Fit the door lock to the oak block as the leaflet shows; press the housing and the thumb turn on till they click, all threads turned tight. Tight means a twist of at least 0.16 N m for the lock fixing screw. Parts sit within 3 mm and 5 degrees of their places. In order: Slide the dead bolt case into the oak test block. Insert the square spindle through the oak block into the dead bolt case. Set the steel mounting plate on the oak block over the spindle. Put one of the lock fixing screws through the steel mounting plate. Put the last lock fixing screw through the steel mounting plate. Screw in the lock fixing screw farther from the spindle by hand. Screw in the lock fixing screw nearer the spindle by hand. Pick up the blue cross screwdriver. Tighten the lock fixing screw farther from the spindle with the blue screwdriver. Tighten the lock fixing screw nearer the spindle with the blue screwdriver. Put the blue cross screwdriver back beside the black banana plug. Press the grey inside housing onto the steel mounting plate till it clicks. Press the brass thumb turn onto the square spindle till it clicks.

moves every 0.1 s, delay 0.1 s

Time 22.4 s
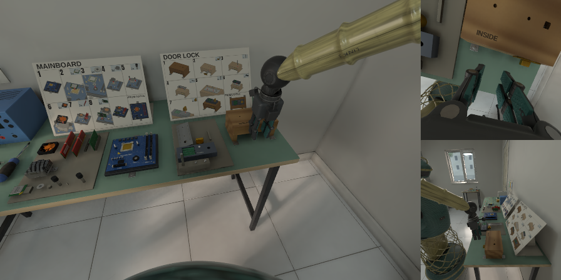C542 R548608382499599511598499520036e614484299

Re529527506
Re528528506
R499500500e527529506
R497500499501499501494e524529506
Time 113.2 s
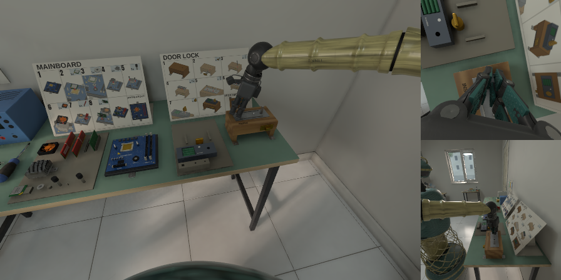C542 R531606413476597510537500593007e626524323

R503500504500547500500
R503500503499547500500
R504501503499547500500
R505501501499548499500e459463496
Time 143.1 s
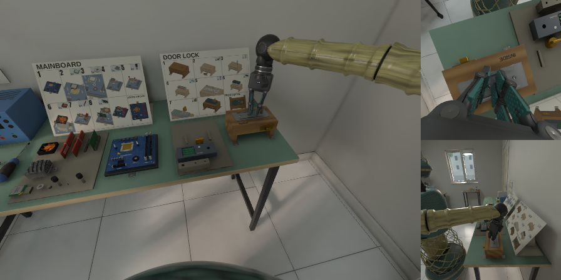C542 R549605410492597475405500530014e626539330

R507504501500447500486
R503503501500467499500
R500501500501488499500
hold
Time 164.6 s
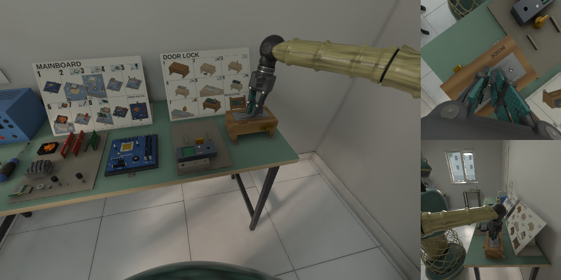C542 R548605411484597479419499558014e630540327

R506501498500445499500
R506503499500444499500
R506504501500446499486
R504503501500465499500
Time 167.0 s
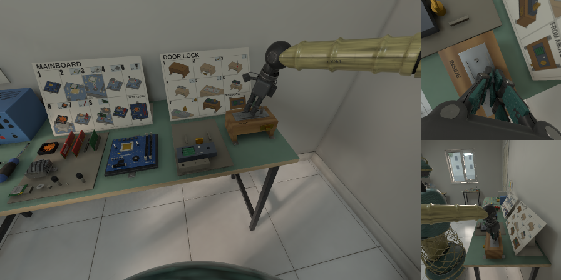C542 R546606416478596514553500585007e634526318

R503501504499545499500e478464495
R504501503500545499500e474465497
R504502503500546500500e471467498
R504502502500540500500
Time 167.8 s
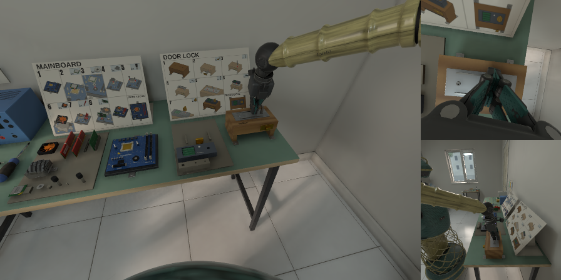C542 R549605418499597525600500505000e618503316

hold
R499502501500500500510
R499502501500500500509
hold
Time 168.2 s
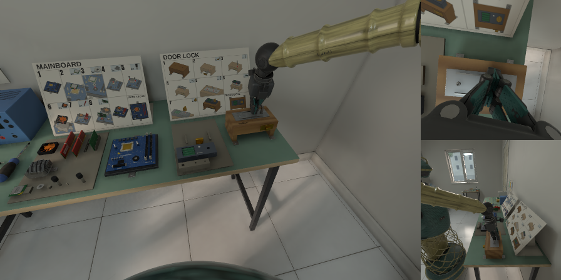C542 R549605418499597526600500504004e618503316

hold
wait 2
R500499500
R500496500
R499487500
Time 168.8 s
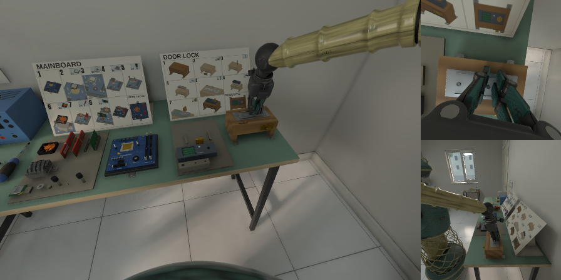C542 R549606418499597526600500504015e617503316

R499477501
R496468501501501500500
R491465502502504500527
R479471504504508500500
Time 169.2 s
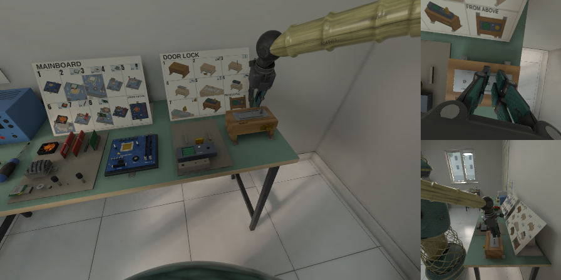C542 R548595418499596527600500502016e617500313

R467480506506511500500
R456490509507514499500
R449494510508515498500
R445496510508515498500
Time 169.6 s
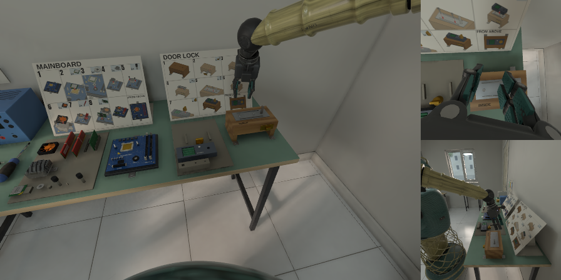C542 R533587421505594535599500485042e604492314

R445496511508514498500
R446496511507514498500e428489508
R445497510507515497500e426493507
R445496510508515496500e426498505
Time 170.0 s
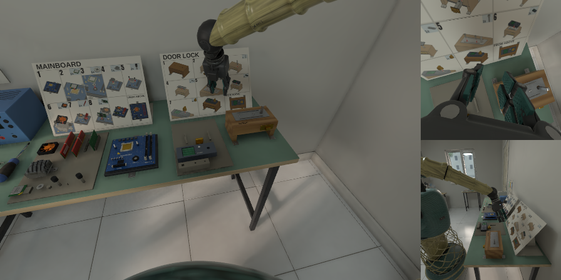C542 R510586426516589542593500464042e575486318

R450496509508515496500
R461497507507513497500
R472498505505510497500
R485498503503506498500
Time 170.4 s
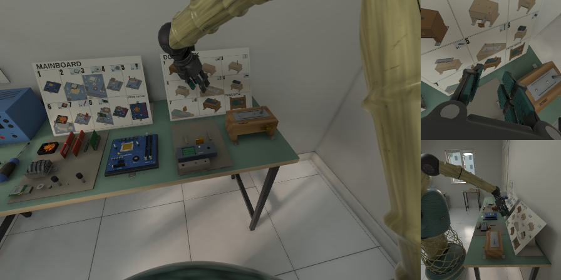C542 R491584430530584546584500445042e547487320

R494499502502503499500
R499499501
hold
hold
hold
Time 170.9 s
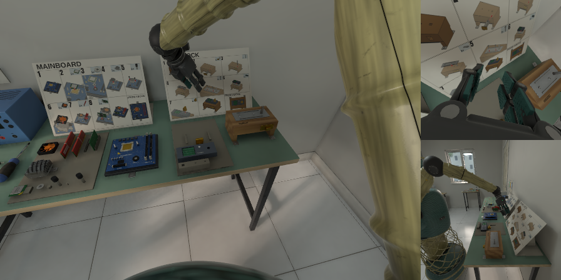C542 R487584431533582546581500441042e540488320

B500500501
B500500506
B500500515
B500500526
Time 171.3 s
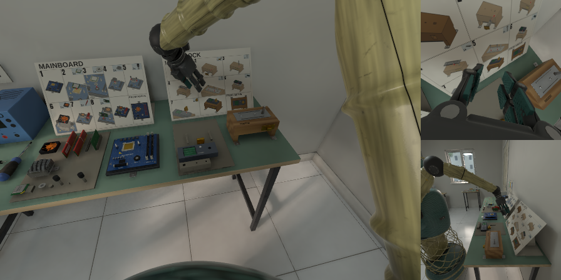C542 R488584431533582547581500442042e540488320

R498500499 B500500537
R498500499 B500500547
R498500500 B500500556
R498500500 B500500564
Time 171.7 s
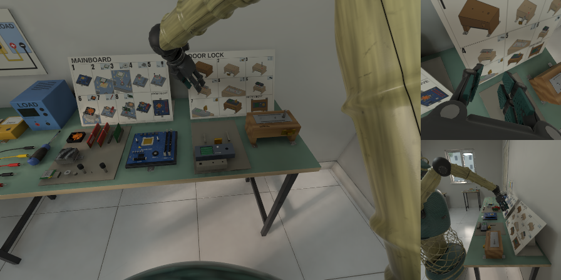C542 R487584430533582547581500442042e542488319

B500500570
B500500575
B500500579
R499500500 B500500580
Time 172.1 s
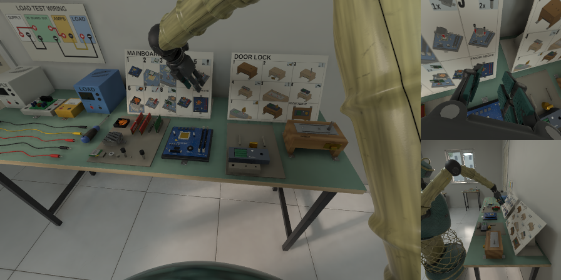C542 R487584430533582546581500442042e542488319

B500500580
B499500578
B499500576
B500500571
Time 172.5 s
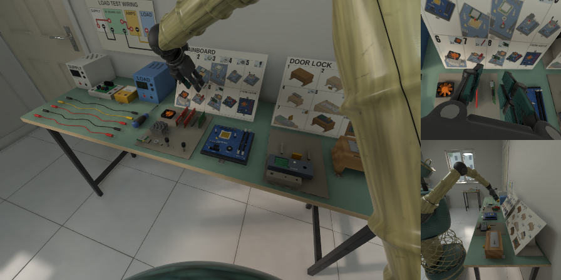C542 R487584431533582546581500441042e542488319

B500500564
R501500500 B500500557
R501499499 B500500547
B500500538
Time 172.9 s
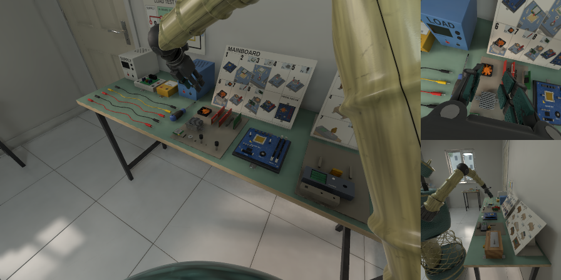C542 R487584431534582546581500441042e541488320

R502500500 B500500528
R502500500 B500500517
R503499500
R502499500
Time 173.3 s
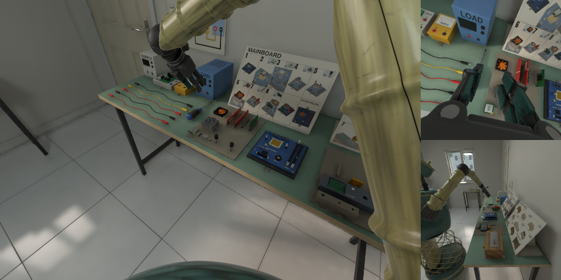C542 R487584430534582546581500442042e540488320

hold
hold
hold
R499502501
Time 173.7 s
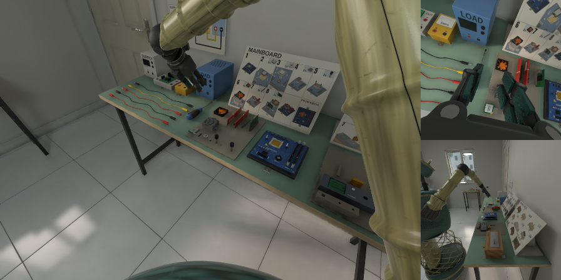C542 R488584431533582547581500442042e540488320

R497510504
R494520508
R490531513
R487538516e494534525
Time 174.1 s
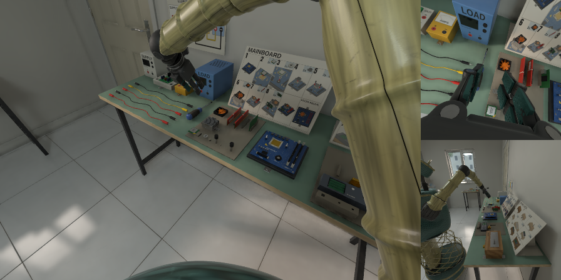C542 R486590433533582546581500442042e538491323

R488534514e498533524
R492525510
R494512505
R496504501
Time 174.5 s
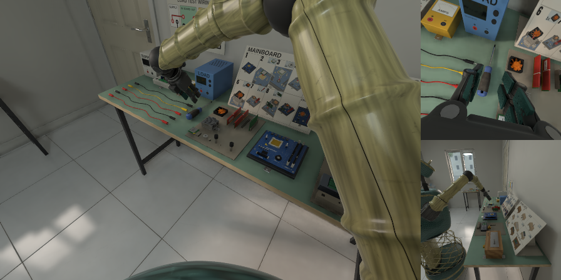C542 R481602438534582546581500441042e535503331

hold
R501500500
hold
hold
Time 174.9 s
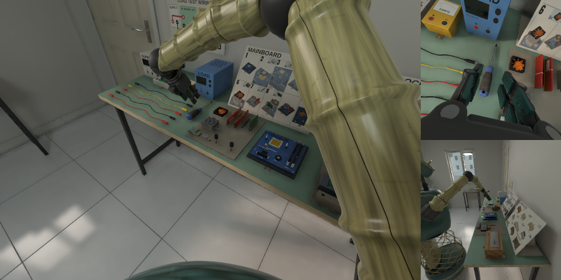C542 R481603439533582546581500442042e535504332

hold
R501502500e503503503
R501505500e507507507
R501513502e509513511
R501521504e505516511
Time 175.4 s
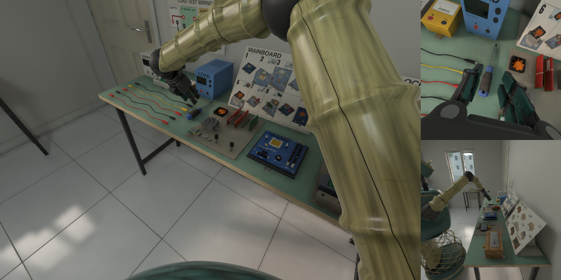C542 R481604439534582546581500441042e536506333

R502528504500501500500
R502529504
R502526503
R501522502
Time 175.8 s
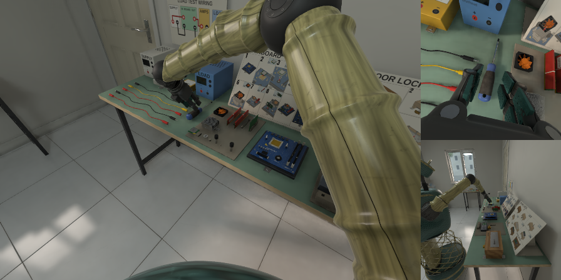C542 R482615441534582546581500441042e537513338

R500517500e501511506
R500513499e505511506
R501508499e507509506
R500504500e507507505
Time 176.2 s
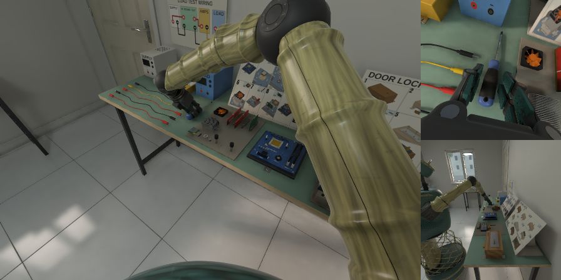C542 R482623441534582546581500441042e537518340

Re504504503
hold
hold
R500500500500500500460
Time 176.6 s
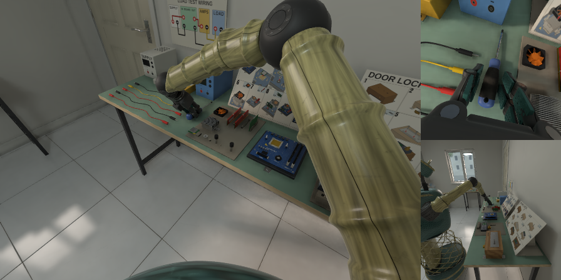C542 R482624441534582546581500441042e539520341

R500500499500500500460
R500500500500500500464
R500500500
hold
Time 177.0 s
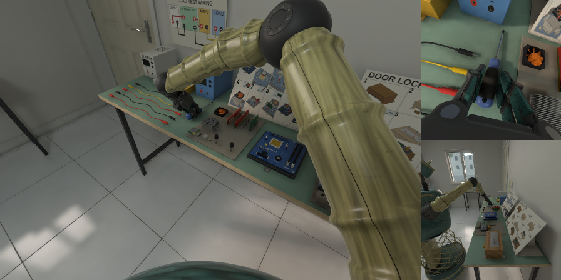C542 R482624441534582546581500441032e539520341

hold
R500499500
R500497500
R500490500
R500481499
R500468499
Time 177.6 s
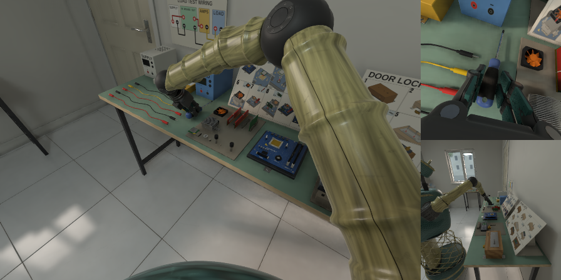C542 R482622441534582546581500441032e539519341

R500456500
R500446501
R500442500
R502441500500499499500
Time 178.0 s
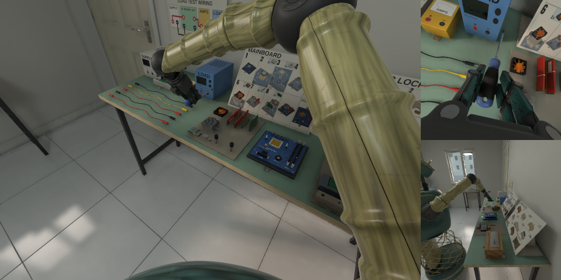C542 R482602441534582546581500441032e542511337

R506442501499497498500
R517450502498493495500
R530459502497488492500
R542468502495482488500
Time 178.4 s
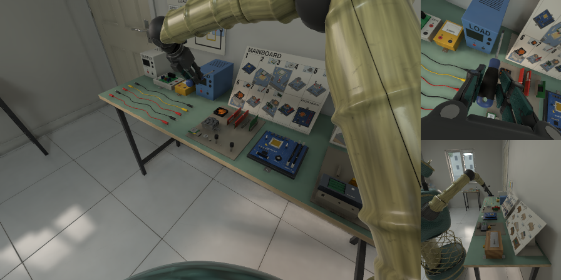C542 R488579441534581547585495447032e547502332

R551475501493477485500
R555479499492475484500e543482485
R556481497492475483500
R557481494491474482500
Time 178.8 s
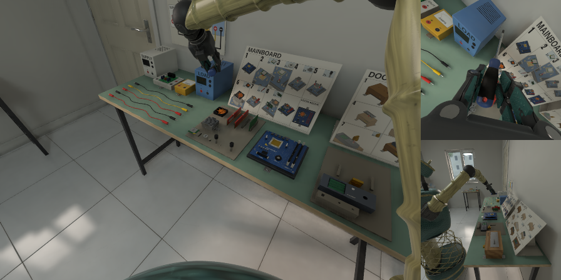C542 R509568441535579551594471480032e564494326

R558482492490472481500
R560482489490470479500
R560483485490469479500
R558484481489468478500
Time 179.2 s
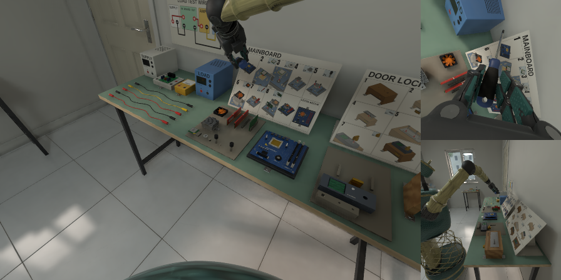C542 R535561437535576555580445525032e585488317

R557487478489468477500
R555489476490467476500
R552490474490467476500
R548492471490466476500
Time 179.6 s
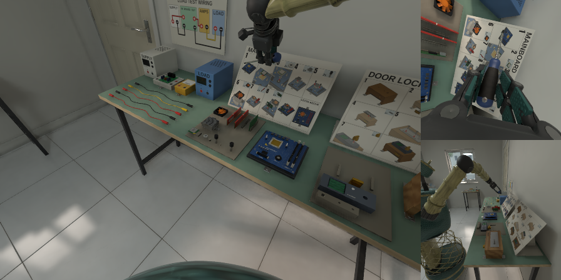C542 R559556428532573560535431564032e609484303

R544495469490466475500
R540497468491467475500
R535498467492467475500
R530500466493467475500
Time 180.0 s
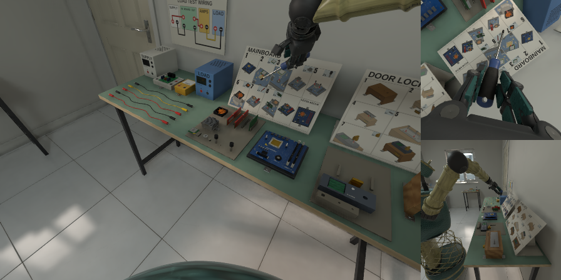C542 R577554414527570566474440575032e629485285

R527501466494468475500
R523502465495467475500
R519503464496467475500
R514504464498468475500
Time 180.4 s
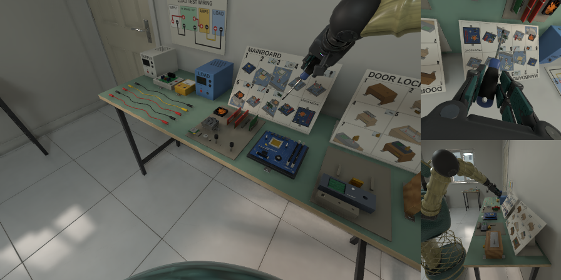C542 R588555399519567572423465553032e646489267

R510505467499470475500
R506505472500475479500e529526471
R503503479500481484500e528529481
R503503488500489491500e519522490
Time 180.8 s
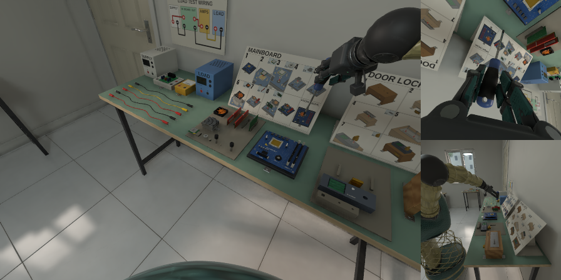C542 R592557386510563577401496516032e659497250

R501501495500495496500e510514497
R499500498e505508499
Re501502500
hold
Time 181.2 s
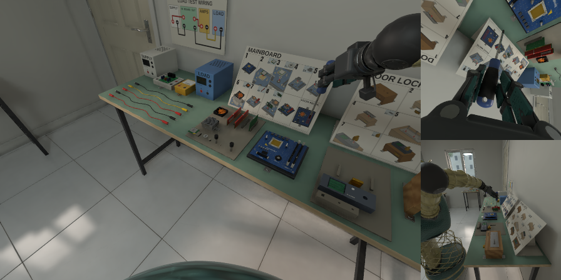C542 R593558383508562578400502509032e665504247

R499499501
R499499500
B500500493
B500500480
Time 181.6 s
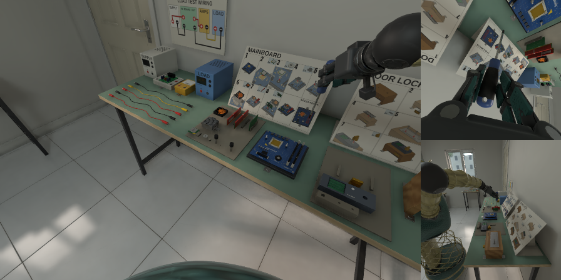C542 R593557383508562578400502509032e665504248

R501499499 B500500465
R502499498 B500500452
B500500441
B500500433
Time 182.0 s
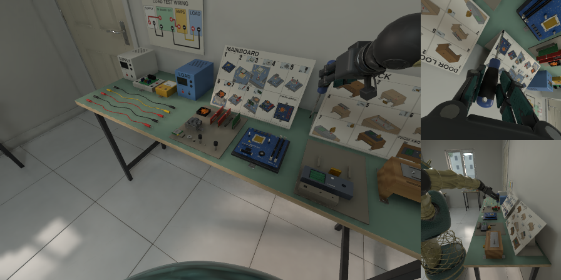C542 R594558383508562578400502509032e664504251

R500499499 B500500428
B500500426
B500500427
B500500433
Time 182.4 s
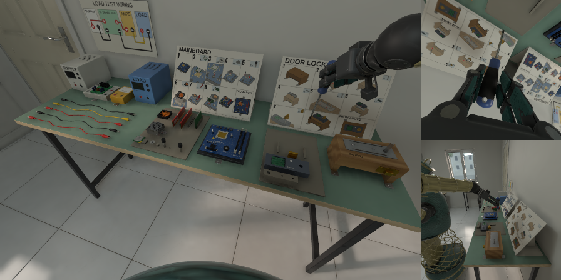C542 R594558383508562578400502509032e664505251

B500500441
B500500452
B500500464
R498500501 B500500479
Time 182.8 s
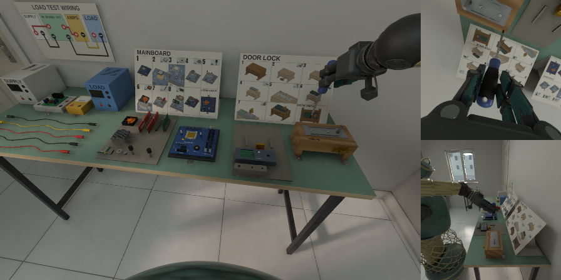C542 R594557383508562578400502509032e665505249

R497500501
R497499502
R498499501
hold
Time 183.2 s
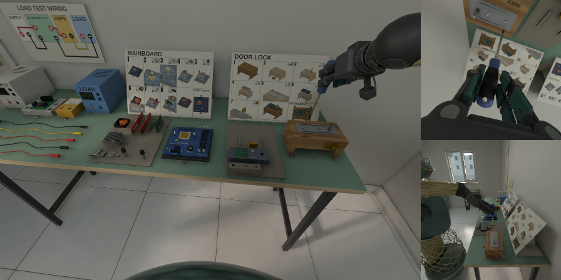C542 R593557383508562578400502509032e665504247

hold
hold
R499500500500499500500
R500502500499497500500
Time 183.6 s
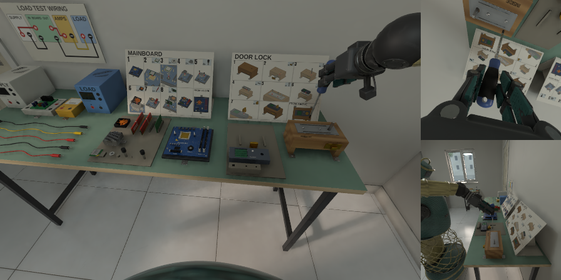C542 R593557383508562578400502509032e665504247

R502507500498492500500
R503513500497485500500
R505516500498479500500
R506517500499474500500
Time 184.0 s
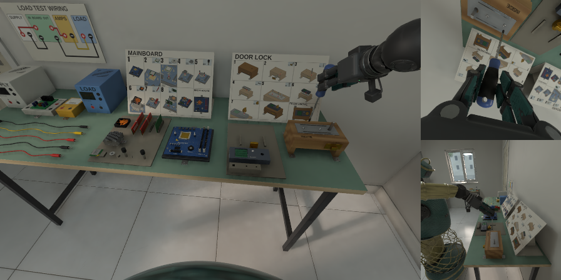C542 R594561383496565576400502493032e668508246

R506514501501475501500
R505510502503480502500
R504505502503487501500
R502502501502493500500
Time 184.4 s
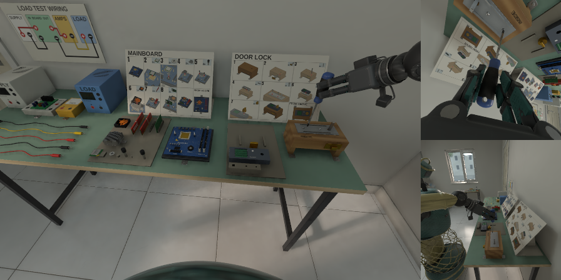C542 R596567384471563572408502462032e676523241

R500500499
hold
hold
hold
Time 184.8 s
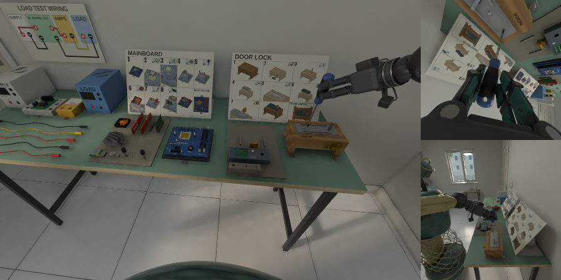C542 R597568384469563571409502458032e677526240

R499499501
hold
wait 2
R498500501
R496501502
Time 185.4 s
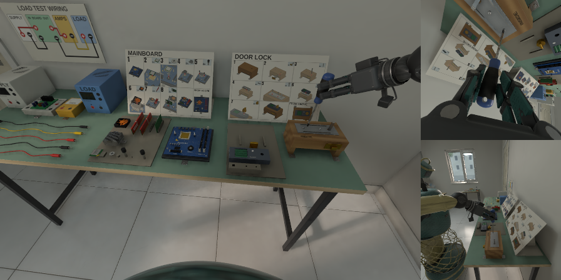C542 R597567384469563571409502458032e677526241

R496502503
R497504503501500500500
R498505503
R498505503
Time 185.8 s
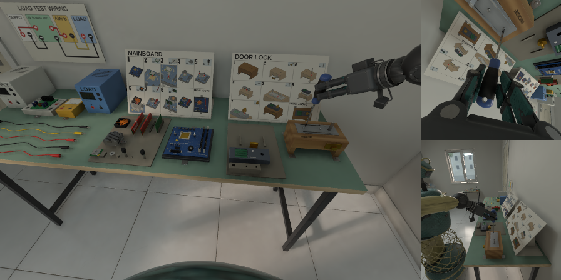C542 R596569385469562572409503458032e677525242

R497503503
R497502502
R498502501
hold
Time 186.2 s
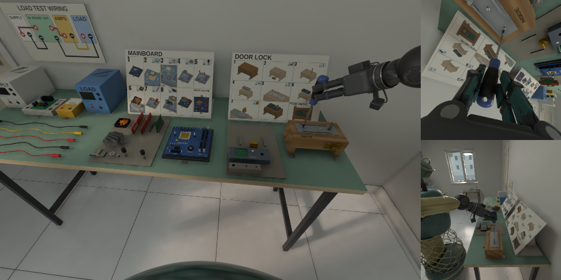C542 R595570387469562572409503458032e676525244

R500503500
hold
R500505501
R500505501
